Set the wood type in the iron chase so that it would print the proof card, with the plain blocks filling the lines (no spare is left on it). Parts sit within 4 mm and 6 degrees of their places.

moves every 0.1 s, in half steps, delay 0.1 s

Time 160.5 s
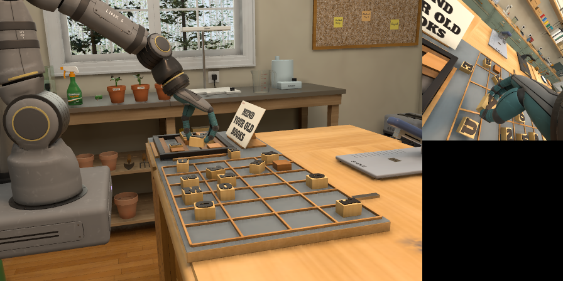C513 R489549476490600500599510488029t512519605i518560605m503561605e409464439

R491512643503446506500
R492520625503454506500
R493526598502464504500
R496526562503476503500
R500522533
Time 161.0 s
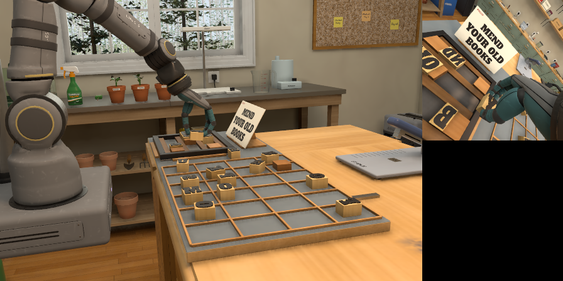C513 R487552499487599497598513518029t512519605i518560605m503561605e420464443

hold
hold
hold
R501500499
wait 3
R501504499
R500512500503500500500
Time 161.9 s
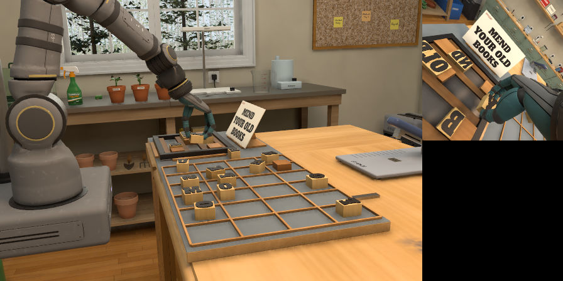C513 R487555502487599498597513521029t512519605i518560605m503561605e423465444

R500522500
R501528499
R501528499
R501522499
R504512498
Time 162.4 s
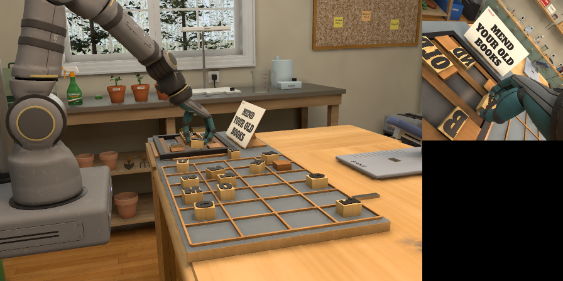C513 R487559502487599499597513521029t512519605i518560605m503561605e426465445

R506506500501502499500
R504506496501502493500
R500508494504500487500
R497508494504500481500
R496508493505500480500
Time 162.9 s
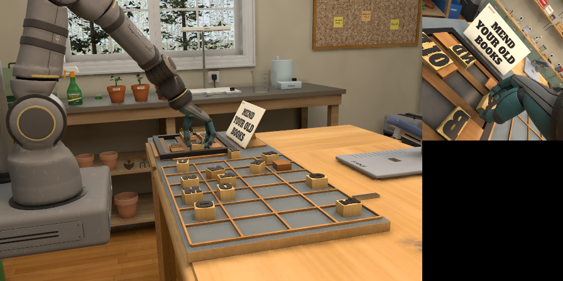C513 R487561502492600500597508521029t512518605i518560605m503560605e425465445

hold
Rt502513497i499493498m500496499
hold
hold
hold
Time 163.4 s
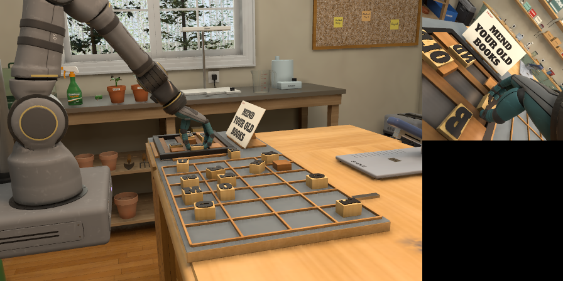C513 R487562502499600502598500521030t513518605i518560605m503560605e424465445

R501500499t501507499i500496500m500498500
Rt499500500i500499500m500499500
Rt500499500i500501500m500501500
Rt500498500i500501500m500502500
Rt500498500i500502500m500503500
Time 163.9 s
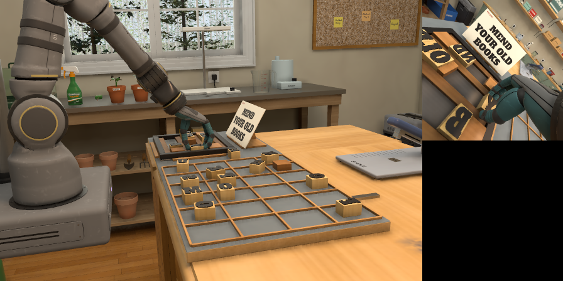C513 R487562502499600502598500521033t512516605i518561605m503561606e424465445

Rt500498500i500503500m500503500
Rt500498500
Rt500498500
hold
hold
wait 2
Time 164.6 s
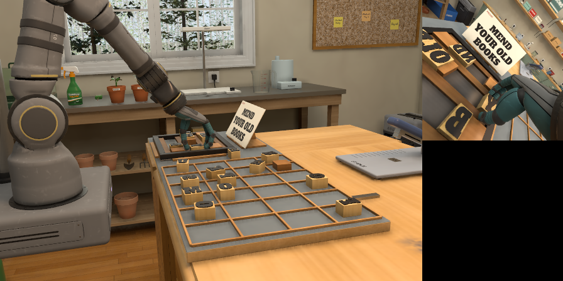C513 R487562502499600502598500521039t512513605i518564605m503565606e424465445

R501494499t500501500
R501484499
R501470499
R504456496
R514450485
R530454468
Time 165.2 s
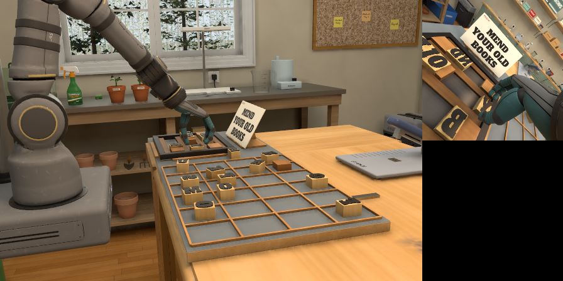C513 R487556501499600502598500521038t512514605i518564605m503565606e420464443

R552466442
R577482416
R593492398499500499500
R604498387
R607498384
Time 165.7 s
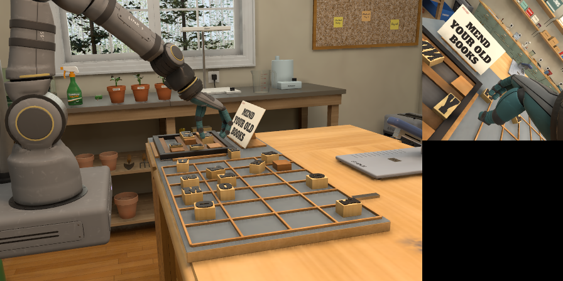C513 R500552487499600502598500521038t512514605i518564605m503565606e419464441

R608500379
R608500379
R608500379
R607500381497498500500
R607500381
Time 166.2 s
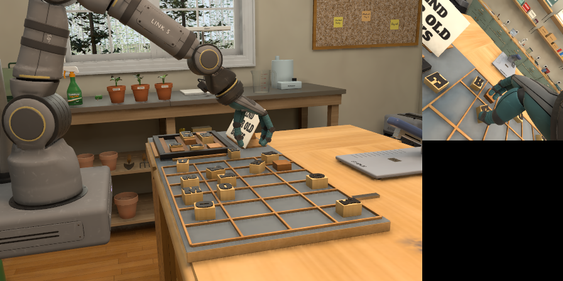C513 R524552461499600502598501521038t512514605i518564605m503565606e433467438

R605502382
R603508385497500497500
R593518395
R578526414
R555530439
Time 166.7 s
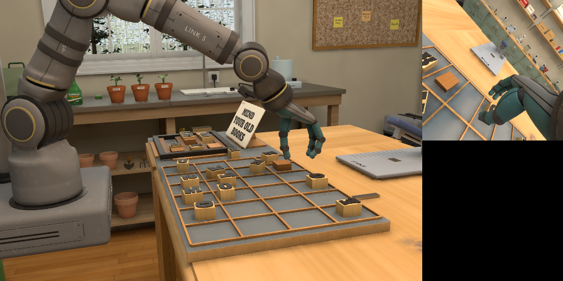C513 R543553440499600500598501521038t512514605i518564605m503565606e446473431

R533526465
R515520484
hold
hold
hold
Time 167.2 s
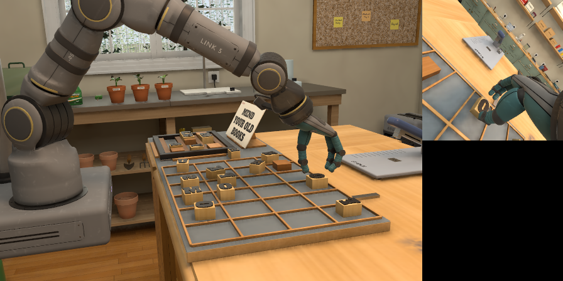C513 R549558434500600500598500521038t512514605i518564605m503565606e453478426

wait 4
R497510500t500498500i500502500m500502500
R497518500
R497528500
R500528500
R500520500
